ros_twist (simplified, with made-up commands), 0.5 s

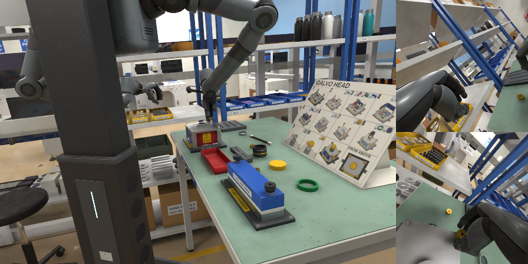R 459 -196 107, -1 -1 -100, 98 20 -1, 24, tips 17 26 124, 25 67 124, 6 67 125, -13 42 59. L 436 56 207, 56 -12 -82, -81 14 -57, 12, tips 16 -32 123, 25 -61 124, 6 -61 125, -13 -40 67. Base. Camera -687 -522 377, 91 31 -28, 30 -95 -8

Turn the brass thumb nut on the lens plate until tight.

right_twist: {linear: {x: -0.002, y: -0.001, z: 0.000}, angular: {x: 0.00, y: -0.01, z: 2.07}}
right_gripper: {position: 0.026}
right_thumb: {thumb_x: 0.000, thumb_y: -0.002, thumb_z: 0.000}
right_index: {index_x: 0.000, index_y: 0.000, index_z: 0.000}
right_middle: {middle_x: 0.000, middle_y: 0.002, middle_z: 0.000}
right_ring: {ring_x: 0.000, ring_y: -0.003, ring_z: 0.012}
left_twist: {linear: {x: 0.000, y: 0.000, z: 0.000}, angular: {x: 0.00, y: 0.00, z: 0.00}}
left_gripper: {position: 0.012}
left_thumb: {thumb_x: 0.000, thumb_y: 0.000, thumb_z: 0.000}
left_index: {index_x: 0.000, index_y: 0.000, index_z: 0.000}
left_middle: {middle_x: 0.000, middle_y: 0.000, middle_z: 0.000}
left_ring: {ring_x: 0.000, ring_y: 0.000, ring_z: 0.000}
cmd_vel: {linear: {x: 0.000, y: 0.000}, angular: {z: 0.000}}
